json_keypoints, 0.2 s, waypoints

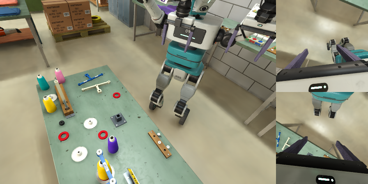R 370 -14 1100, 0 0 -100, 0 100 0, 128. L 301 319 1135, 0 0 -100, 0 -100 0, 128. Base. Camera 1169 202 1499, -63 -34 -70, -52 85 6
{"right": {"points": [369.6, -13.7, 1219.5, 370.1, -87.6, 1099.4, 370.1, 60.4, 1099.6]}, "left": {"points": [300.6, 319.2, 1254.5, 301.1, 245.2, 1134.5, 301.1, 393.2, 1134.5]}, "base": [0.0, 0.0, 0.000]}

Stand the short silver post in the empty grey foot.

{"right": {"points": [372.0, -13.4, 1218.6, 372.0, -87.3, 1098.5, 372.1, 60.7, 1098.7]}, "left": {"points": [303.0, 319.5, 1253.6, 303.0, 245.5, 1133.6, 303.0, 393.5, 1133.6]}, "base": [30.5, 0.0, 0.001]}
